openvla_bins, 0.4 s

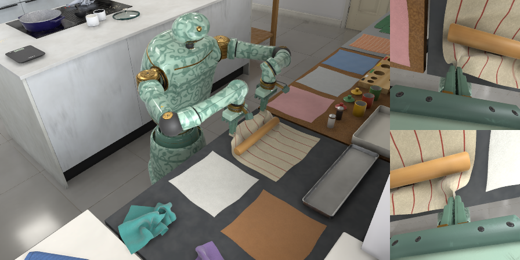R 160 2 1450, -2 76 65, -69 46 -56, 2. L 315 -103 1576, -2 75 66, -68 47 -56, 2. Base. Camera 1734, -6 -80 -60

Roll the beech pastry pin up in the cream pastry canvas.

146 133 109 140 120 137 13 147 133 109 140 120 137 0 128 128 128
